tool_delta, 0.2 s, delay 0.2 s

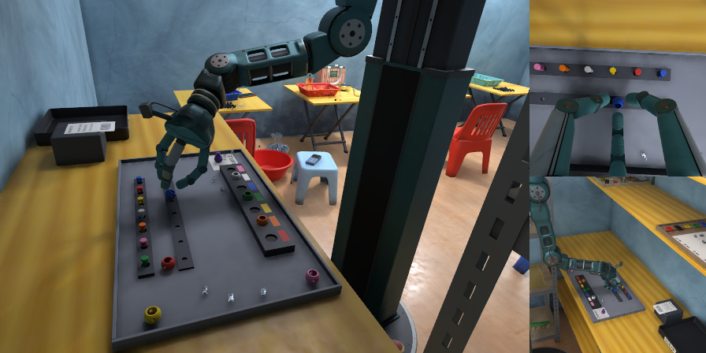R -175 336 618, -39 91 -16, 9 21 97, 28, tips 0 -23 152, 20 11 152, -19 11 152. Base. Camera 394, 2 46 89, 100 -5 0

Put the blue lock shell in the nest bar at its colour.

R494504515500500500501t500500501i500500500m500500500 B500500500
